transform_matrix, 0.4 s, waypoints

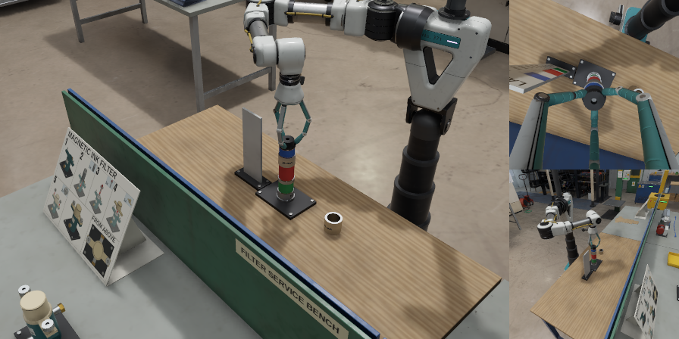R 398 -292 1056, 0 0 -100, 34 94 0, 36, tips 0 -22 198, 22 12 200, -22 14 199. Base. Camera 1524 459 1968, -63 -49 -60, -61 79 -1
matrix: -0.941 0.339 0.000 0.398 0.339 0.941 0.002 -0.292 0.001 0.002 -1.000 1.056; gripper: 0.036; thumb: 0.000 -0.022 0.198; index: 0.022 0.012 0.200; middle: -0.022 0.014 0.199
base: 0.000 0.000 0.000

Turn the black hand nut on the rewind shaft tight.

matrix: -0.836 0.549 0.000 0.399 0.549 0.836 0.003 -0.293 0.002 0.003 -1.000 1.057; gripper: 0.021; thumb: 0.000 0.008 0.187; index: -0.018 -0.010 0.181; middle: 0.016 -0.010 0.181
